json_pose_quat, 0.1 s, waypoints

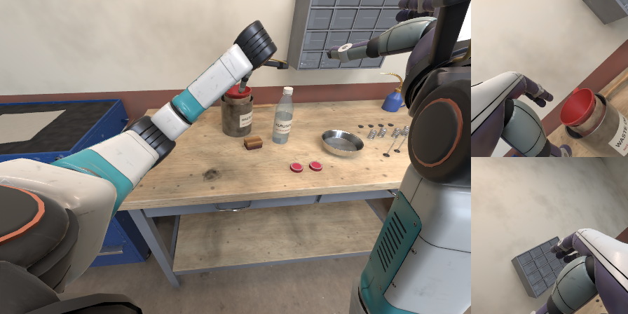R 477 109 426, 53 84 -11, 79 -44 43, 93, tips 15 -10 122, 21 103 119, 4 105 123, -13 105 119, -28 102 98. L 618 455 261, 23 43 -87, -64 -61 -47, 70, tips 15 -5 122, 24 -90 123, 6 -90 123, -9 -31 78, -18 -32 70. Camera 109 55 454, 60 49 -63, 64 -77 0
{"right": {"position": [0.477, 0.109, 0.426], "rotation": [0.184, -0.554, -0.498, -0.641], "gripper": 0.093, "thumb": [0.015, -0.010, 0.122], "index": [0.021, 0.103, 0.119], "middle": [0.004, 0.105, 0.123], "ring": [-0.013, 0.105, 0.119], "little": [-0.028, 0.102, 0.098]}, "left": {"position": [0.618, 0.455, 0.261], "rotation": [0.251, -0.897, 0.363, -0.029], "gripper": 0.070, "thumb": [0.015, -0.005, 0.122], "index": [0.024, -0.090, 0.123], "middle": [0.006, -0.090, 0.123], "ring": [-0.009, -0.031, 0.078], "little": [-0.018, -0.032, 0.070]}}

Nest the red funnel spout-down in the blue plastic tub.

{"done": true}
